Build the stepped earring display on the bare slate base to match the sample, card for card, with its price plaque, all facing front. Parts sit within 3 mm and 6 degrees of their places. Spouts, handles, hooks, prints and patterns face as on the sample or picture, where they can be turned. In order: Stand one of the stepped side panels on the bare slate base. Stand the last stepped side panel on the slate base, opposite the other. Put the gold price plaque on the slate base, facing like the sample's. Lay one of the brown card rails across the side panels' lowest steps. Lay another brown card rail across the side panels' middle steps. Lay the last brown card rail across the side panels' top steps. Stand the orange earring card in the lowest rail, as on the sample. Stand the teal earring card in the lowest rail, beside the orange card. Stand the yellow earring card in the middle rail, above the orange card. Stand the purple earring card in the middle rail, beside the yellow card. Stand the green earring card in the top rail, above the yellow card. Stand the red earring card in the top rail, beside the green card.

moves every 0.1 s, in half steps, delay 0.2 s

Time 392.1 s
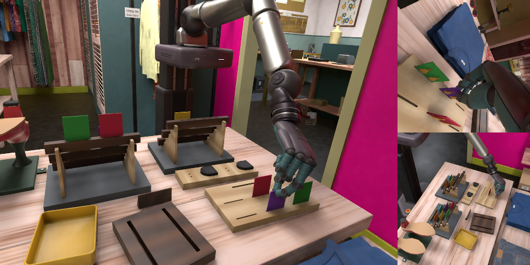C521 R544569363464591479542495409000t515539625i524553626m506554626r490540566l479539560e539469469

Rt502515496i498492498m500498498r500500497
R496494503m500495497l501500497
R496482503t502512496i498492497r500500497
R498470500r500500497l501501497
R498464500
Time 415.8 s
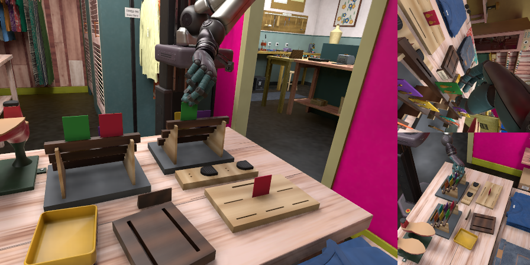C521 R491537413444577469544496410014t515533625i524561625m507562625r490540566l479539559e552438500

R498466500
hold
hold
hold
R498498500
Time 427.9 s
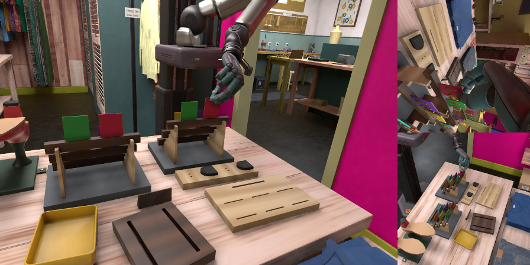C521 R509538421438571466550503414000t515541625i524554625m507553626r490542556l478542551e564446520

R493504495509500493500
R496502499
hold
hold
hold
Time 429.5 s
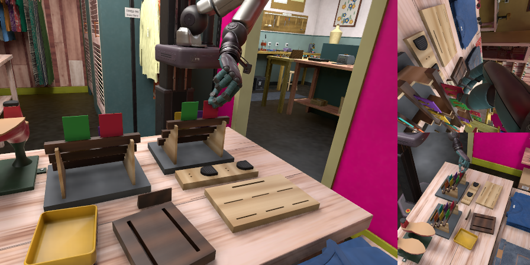C521 R508540420440575471550506413000t515540625i524555625m507553626r490542556l478542551e559439514

Ri500507500m500508500r500497503l501497503
Ri500502500m500504500r500499506l501498505
Rt500499500r500499504
Rm499499500r500500503l500500502
R496500503r500500502l500500503
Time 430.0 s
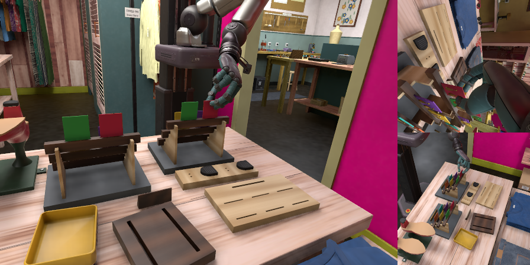C521 R508540420440575471550506413015t514532624i524562625m507562625r490540560l479539554e558439514

R495496505r500500502
R495490505r500500502
R495474505r500500502l501500502
R496456503r500500502
R496454503l500500501
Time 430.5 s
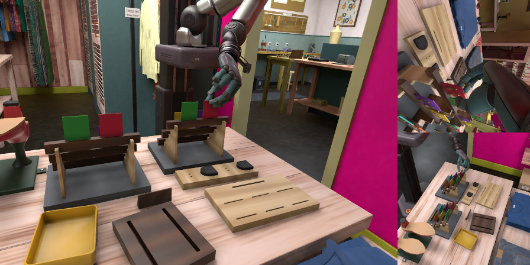C521 R508539421440575471550506414014t515532624i524561625m506561625r490540564l478539558e558439514

R496468503
hold
hold
hold
hold
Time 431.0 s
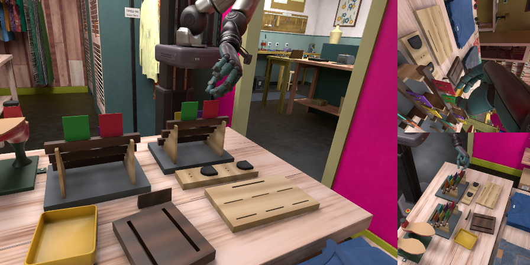C521 R508532421440575471550506413014t515532624i524561625m506561625r490540566l478539560e554431516

hold
R487484494498500498500
R474472486495502497500
R449472473493506493500
R432484464491508491500
R427500460491508491500
R434510465491508491500
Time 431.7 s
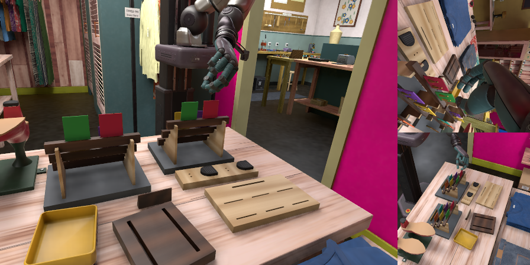C521 R503529418442576470548503412014t515532624i524561625m506561625r490540566l478539560e551429515

R452516475e507534454
R470516486493504497500e511534468
R485512494e512526484
Re505512493
hold
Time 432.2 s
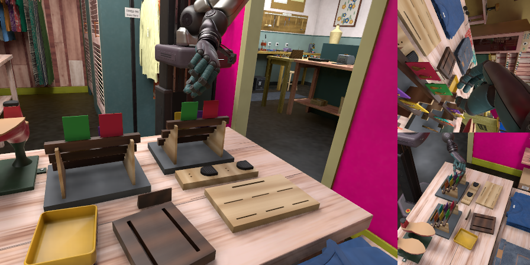C521 R492531412444577469544496410014t515532624i524561625m506561625r490540566l478539560e550434504

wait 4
R500498500
hold
hold
hold
R496516503
R496532503502500498500
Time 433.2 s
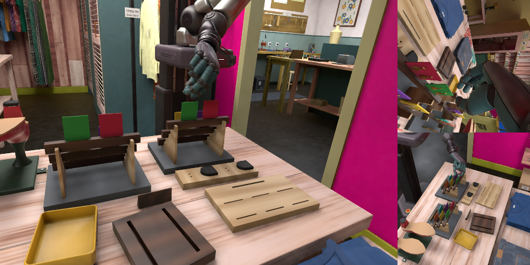C521 R492532412444576468544495410014t515532624i524561625m506561625r490540566l478539560e551435503

R496536503
R496526501
R497514505
R495506507
R495502509
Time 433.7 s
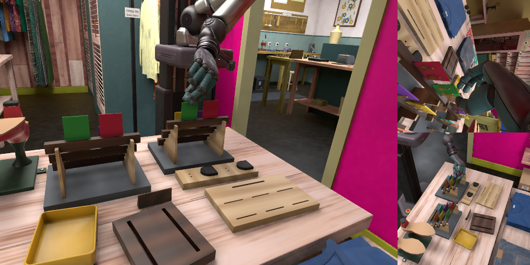C521 R492537412444577469544496410014t515532624i524561625m506561625r490540566l478539560e552439500

R495500507e509508505
R495498505e509506505
Re507504503
R498496500
R500492498
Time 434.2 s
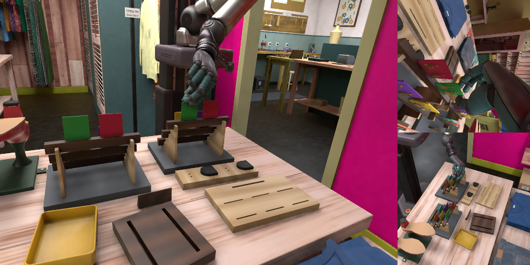C521 R492537413444577469544496410014t515532624i524561625m506561625r490540566l478539560e553440501

R500476498
R498462498
R498464500
hold
hold
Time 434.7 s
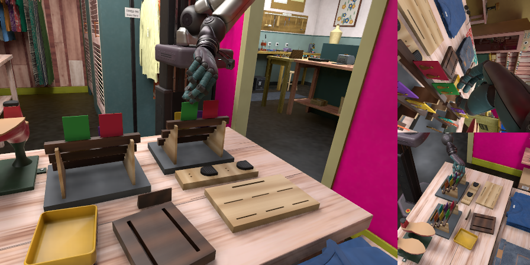C521 R492534413444577469544496410014t515532624i524561625m506561625r490540566l478539560e552437502

R498498500
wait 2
R498500498
R499502496498500502500
R499516496
R500530498
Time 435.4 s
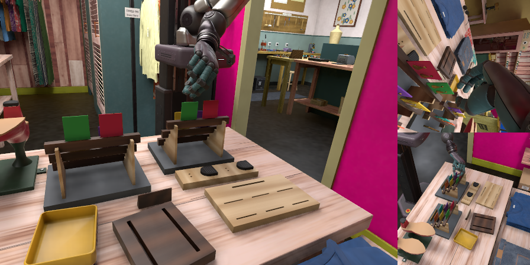C521 R492532413444577469544496410014t515532624i524561625m506561625r490540566l478539560e550435503

R500534500500500500500
R498526500
R496514503
R493506507
R493502509
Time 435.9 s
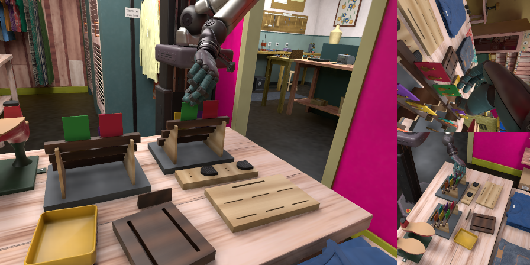C521 R492537412443576469544496410014t515532624i524561625m506561625r490540566l478539560e554441501

R493498509
hold
hold
R500496498
R500492498
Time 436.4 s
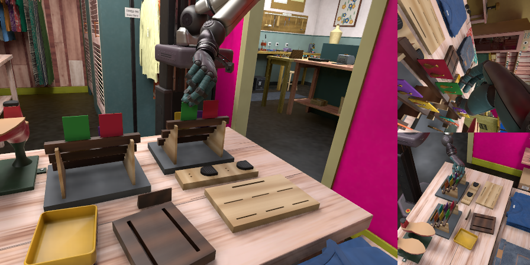C521 R491537413443576469544496410014t515532624i524561625m506561625r490540566l478539560e554441501

R500476498
R498462498
R498466500
R498480500
hold
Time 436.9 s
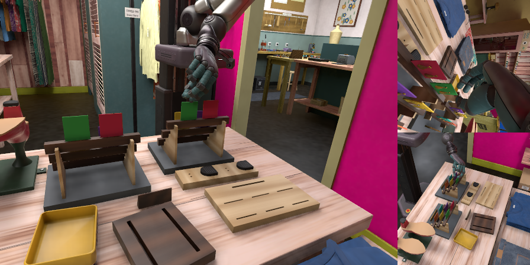C521 R492533413443576469544496410014t515532624i524561625m506561625r490540566l478539560e552438502

hold
R498498500
hold
R498490510
R496474529
R498454553
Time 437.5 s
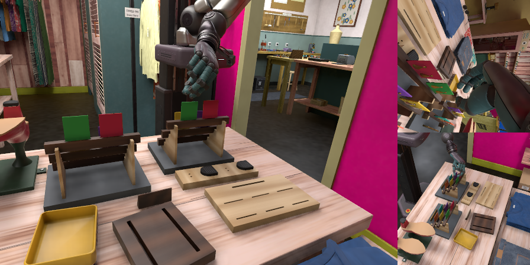C521 R492532413443576469544496410014t515532624i524561625m506561625r490540566l478539560e551435503

R497436573
R496430581
R495436576
R495448561
R497462545
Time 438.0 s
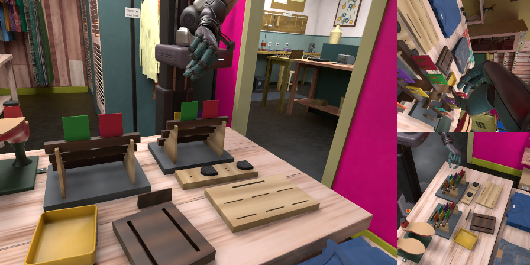C521 R492521425444576468544495410014t515532624i524561625m506561625r490540566l478539560e548425515

R496476529
R496488517
hold
R498498502
hold
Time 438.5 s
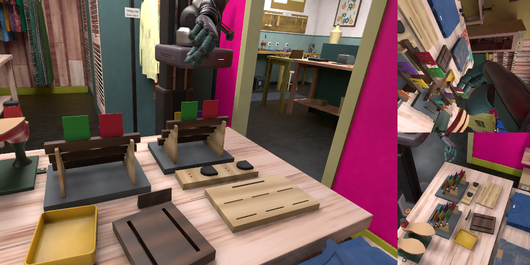C521 R491514433444576469544496410014t515532624i524561625m506561625r490540566l478539560e542416528

hold
hold
hold
hold
hold
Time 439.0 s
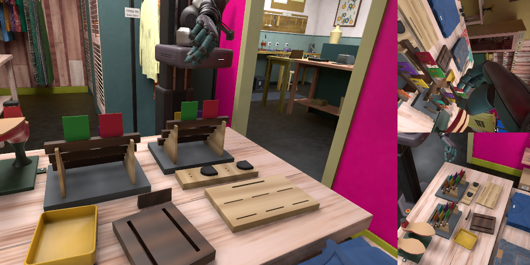C521 R491514433443576469544496410014t515532624i524561625m506561625r490540566l478539560e542416528

hold
hold
hold
hold
hold
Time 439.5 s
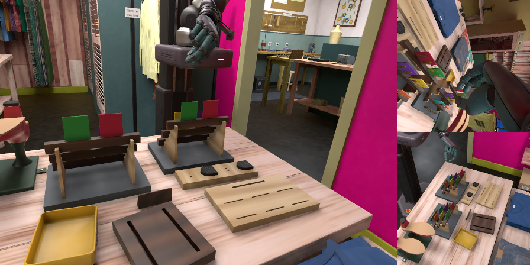C521 R491514433443576469544496410014t515532624i524561625m506561625r490540566l478539560e542416528

done
